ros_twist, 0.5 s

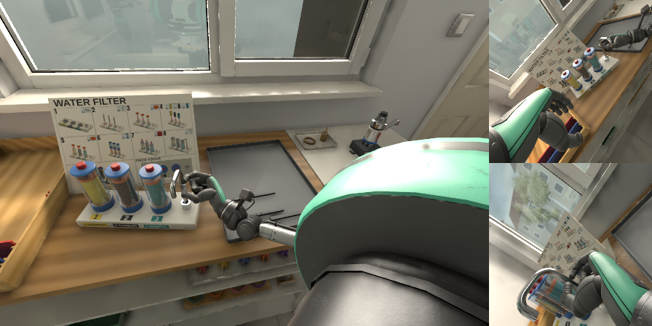R 481 -235 126, 70 71 11, 71 -70 4, 3, tips 21 34 107, 18 58 109, 6 45 63, -10 43 56, -22 42 51. L 497 154 261, -1 0 -100, -58 81 0, 50, tips 15 -14 124, 21 -79 125, 4 -79 125, -12 -80 122, -27 -82 109. Base. Head -45 37. Camera 94 -62 541, 52 -57 -64, -71 -70 5

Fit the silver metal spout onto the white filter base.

right_twist: {linear: {x: -0.087, y: -0.105, z: 0.032}, angular: {x: 0.00, y: 0.00, z: 0.00}}
right_gripper: {position: 0.021}
right_thumb: {thumb_x: -0.008, thumb_y: -0.023, thumb_z: 0.000}
right_index: {index_x: -0.003, index_y: 0.026, index_z: -0.002}
right_middle: {middle_x: 0.000, middle_y: -0.002, middle_z: 0.020}
right_ring: {ring_x: 0.000, ring_y: -0.004, ring_z: 0.012}
right_little: {little_x: 0.000, little_y: -0.004, little_z: 0.013}
left_twist: {linear: {x: 0.000, y: 0.000, z: 0.000}, angular: {x: 0.00, y: 0.00, z: 0.00}}
left_gripper: {position: 0.050}
left_thumb: {thumb_x: 0.000, thumb_y: 0.000, thumb_z: 0.000}
left_index: {index_x: 0.000, index_y: 0.000, index_z: 0.000}
left_middle: {middle_x: 0.000, middle_y: 0.000, middle_z: 0.000}
left_ring: {ring_x: 0.000, ring_y: 0.000, ring_z: 0.000}
left_little: {little_x: 0.000, little_y: 0.000, little_z: 0.000}
cmd_vel: {linear: {x: 0.000, y: 0.000}, angular: {z: 0.000}}
head: {pan: 0.00, tilt: 0.00}
